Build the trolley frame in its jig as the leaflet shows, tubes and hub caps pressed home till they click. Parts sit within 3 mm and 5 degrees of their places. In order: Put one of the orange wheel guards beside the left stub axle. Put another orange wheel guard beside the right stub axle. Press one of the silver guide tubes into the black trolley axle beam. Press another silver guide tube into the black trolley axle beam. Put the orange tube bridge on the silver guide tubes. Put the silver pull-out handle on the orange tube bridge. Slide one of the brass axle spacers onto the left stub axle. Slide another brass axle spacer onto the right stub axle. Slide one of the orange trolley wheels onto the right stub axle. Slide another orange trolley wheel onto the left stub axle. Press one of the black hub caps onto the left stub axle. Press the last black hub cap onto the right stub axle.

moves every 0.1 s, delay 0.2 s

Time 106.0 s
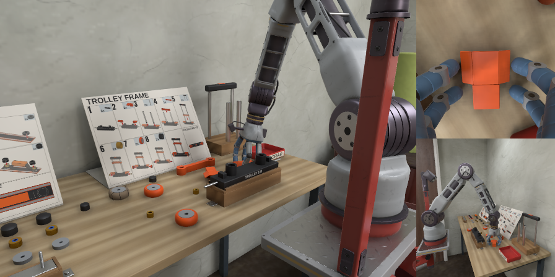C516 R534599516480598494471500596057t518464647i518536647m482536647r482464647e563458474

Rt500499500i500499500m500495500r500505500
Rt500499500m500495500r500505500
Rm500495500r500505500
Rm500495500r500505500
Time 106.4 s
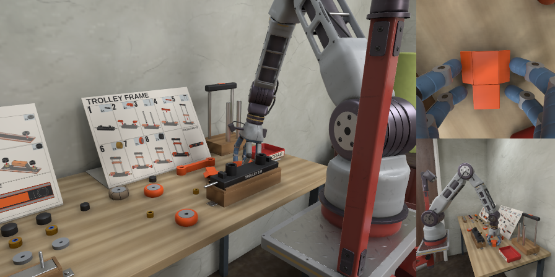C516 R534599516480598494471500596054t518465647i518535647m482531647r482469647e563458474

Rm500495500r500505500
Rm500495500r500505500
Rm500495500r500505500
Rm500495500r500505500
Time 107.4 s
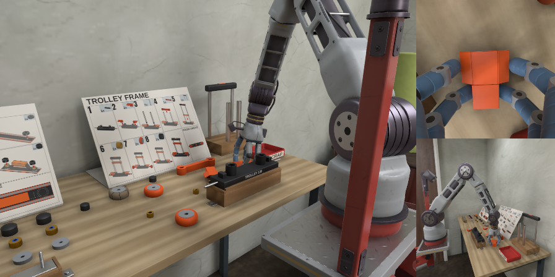C516 R534599516480598494471500596053t518465646i518534646m482522647r482478647e563458474

R500491500
R500482500
R500476500
R500477500
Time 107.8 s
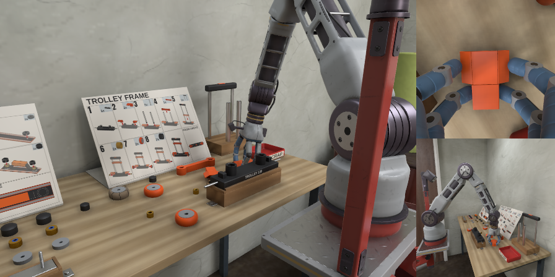C516 R534598516480598494471500596051t518466647i518533646m482521646r482479646e563457473

R500486500i500494499
R500495500
hold
hold
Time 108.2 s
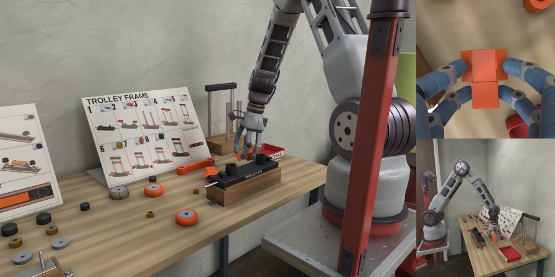C516 R534589516480598494471500596039t518472646i518527646m482520646r482478646e565452467

R499495499500499500500
R498490497
R493488490499498501500t500501500
R487489481499496501500
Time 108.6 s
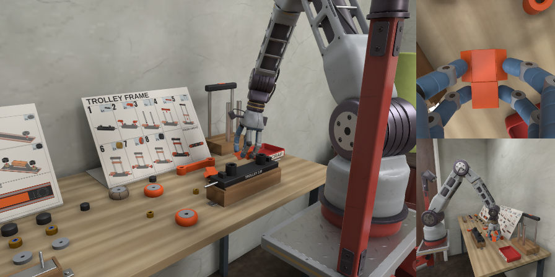C516 R534588516480598494470500596039t518473646i518527646m482520646r482478646e565452467

R479487470499493502500
R474483461498492503500
R472480456498491504500
R472479454497490505500
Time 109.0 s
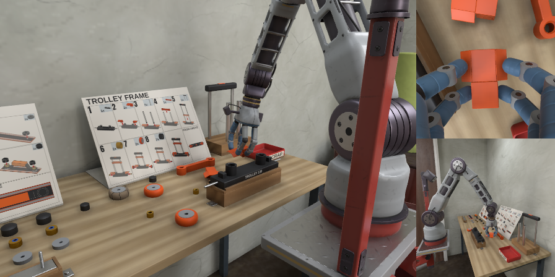C516 R527582506478597491464500593039t518472646i518527646m482520646r482478646e565448460

R473480453497489505500
R474482453497488505500
R477488454497487506500
R480496456497487506500
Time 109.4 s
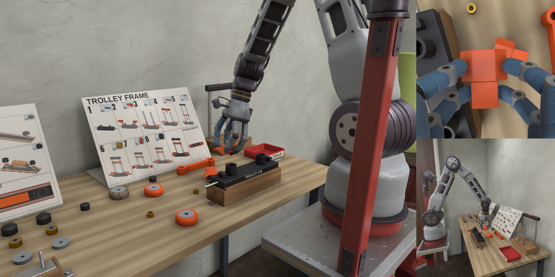C516 R516574486474595485450501587039t518472646i518527646m482520646r482478646e564442447

R485502465497489505500
R490505477498492504500
R496504489498496502500
hold
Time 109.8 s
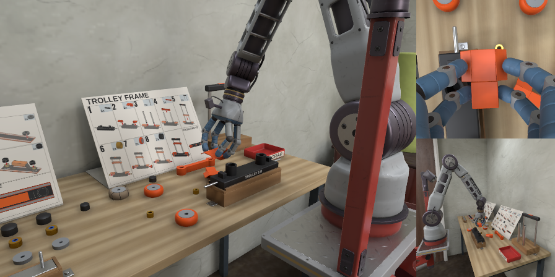C516 R508572469471593476436499577039t518472646i518527646m482520646r482478646e563440439

R500500500
hold
R500500499
R501500491499500501500
R502501482499500502500
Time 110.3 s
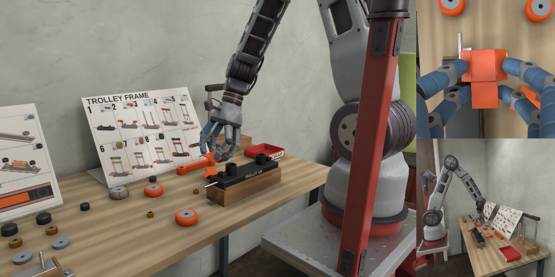C516 R508573468470592475434500575039t518472646i518527646m482520646r482478646e562440439

R502501475498500503500
R502502473497500503500
R502504479
R502508488499500501500
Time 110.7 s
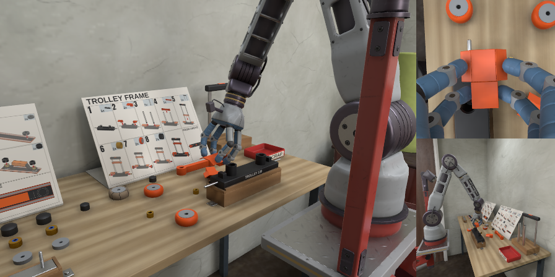C516 R508573461468591473434499576039t518472646i518527646m482520646r482478646e563439437

R501510495
R500511499
R500512500
R500513500
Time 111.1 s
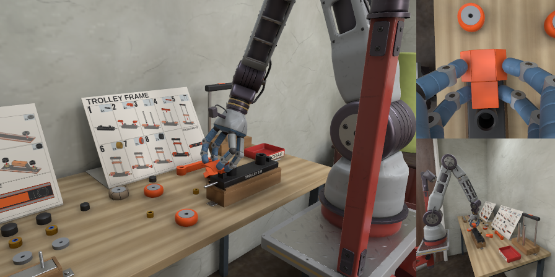C516 R509576455466590471435499576039t518472646i518527646m482520646r482478646e562439437

R500508500
hold
hold
R500501500i500496499m500492498r500509498
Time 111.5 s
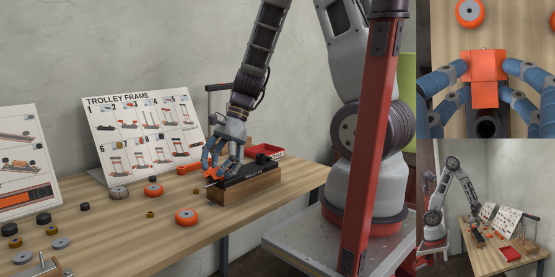C516 R509581455466590471434500576039t518472646i518527646m482520646r482478646e559441440

R499501500t500501500i500499500m500497500r500503500
Rt500499500i500501500m500501500r500499500
hold
Rt500498500i500501500m500501500r500499500
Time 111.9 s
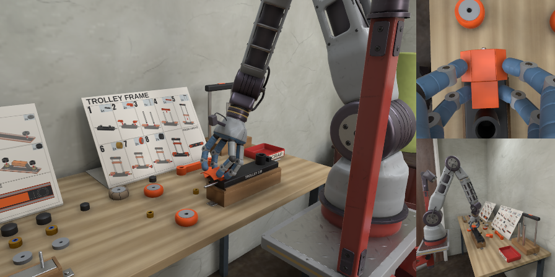C516 R509581455466590471435500576039t518472646i518527646m482521647r482477647e559441440

Rt500498500i500502500m500501500
Rt500496500i500504500m500503500r500497500
Rt500493501i500507501m500509500r500490500
Rt500490501i500510501m500515500r500486500
Rt500488501i500512501m500517500r500485500
Rt500492500
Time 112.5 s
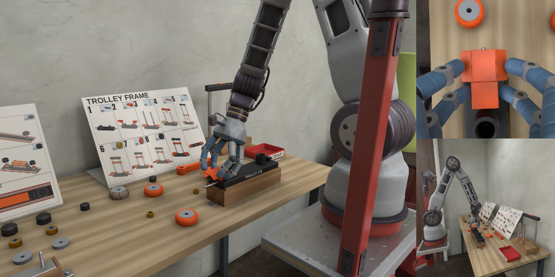C516 R509581455466590471434500576047t518468646i518531646m482525646r482473647e559441440

Rt500497500i500504500
Rm500503500
R501495501t500501500
R503487502
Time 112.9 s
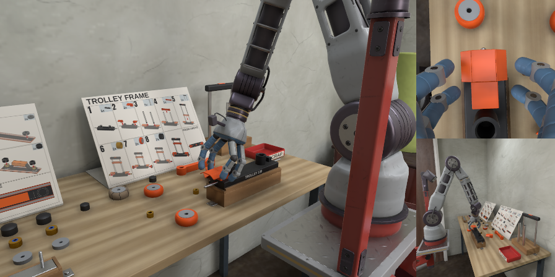C516 R509581455466590471434500576069t518457647i518542647m482540647r482459647e559441440

R504478505501497500500
R503473509503493499500
R501473517506487498500
R498478526508482497500i500501500m500501500r500499500
